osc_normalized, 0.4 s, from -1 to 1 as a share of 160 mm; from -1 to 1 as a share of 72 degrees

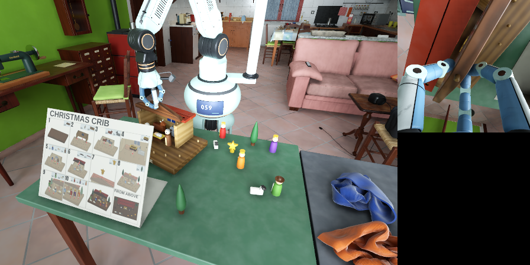R 345 -211 198, -6 5 -100, 89 -45 -7, 14, tips 0 -24 147, 9 7 143, -6 7 143. Base. Camera 1088 76 559, -84 -11 -54, -14 99 0

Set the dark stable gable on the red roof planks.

[0.004, 0.006, -0.048, 0.002, 0.008, -0.001, 1.00, 0.000, 0.000, 0.000, 0.000, 0.000, 0.000, -0.006, -0.001, 0.006, 0.000, 0.000, 0.000]
